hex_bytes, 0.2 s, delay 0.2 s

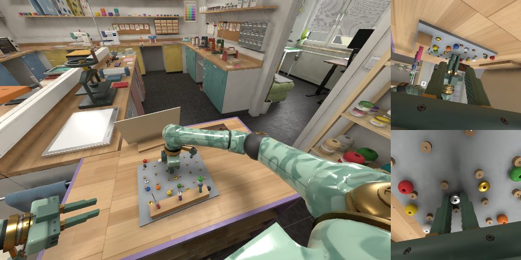R -112 530 340, -17 98 -5, 26 -1 -97, 15. L -313 440 147, 63 57 53, -64 1 76, 30. Base. Head -25 41. Camera 551, 0 65 76, 100 0 0

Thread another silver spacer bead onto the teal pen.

82D8956EB7D3804706FF7800800800800800800BA2800800800800800
